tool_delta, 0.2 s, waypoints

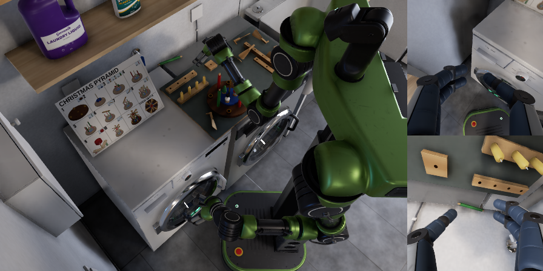R 0 1198 1164, -45 86 23, -45 0 -89, 60, tips 0 -39 145, 12 38 146, -12 38 147. L -38 1223 397, -69 71 16, 23 0 97, 26, tips 0 22 145, 12 -21 147, -12 -21 146. Base. Camera 2198, 1 86 51, 100 -1 0

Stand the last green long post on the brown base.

R481496518500504500505t500497500i500502500m500503500 L500500500500500500499t500500500i500501500m500501500 B500500500
